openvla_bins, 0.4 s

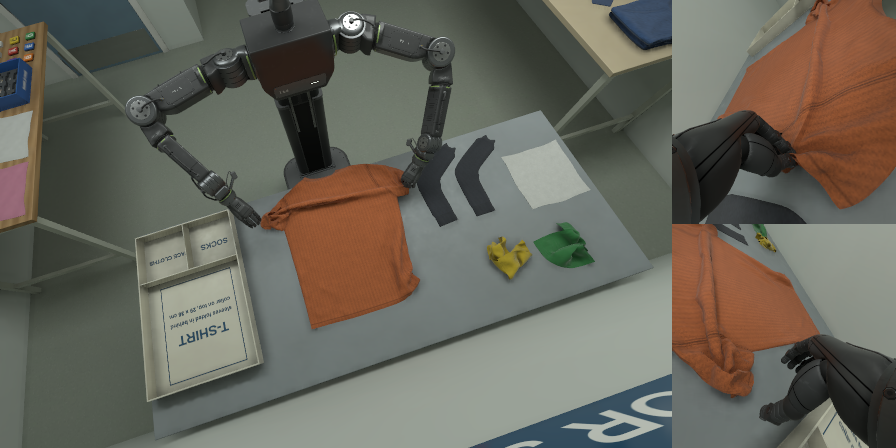R -327 -33 1171, 7 35 94, 80 55 -26, 61, tips 13 3 104, 17 76 105, 4 76 105, -11 76 102, -23 77 91. L 292 -172 1269, 7 35 93, 61 -76 24, 0, tips 12 -34 104, 18 -42 106, 3 -39 106, -11 -38 103, -24 -40 92. Base. Camera 1187, -7 -35 -93

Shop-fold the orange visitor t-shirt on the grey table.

136 135 137 133 130 143 118 128 139 128 128 119 128 128 121 128 128 121 128 128 120 129 128 128 128 128 128 128 0 128 128 128 128 128 128 128 128 128 128 128 128 128 128 128 128 128 128
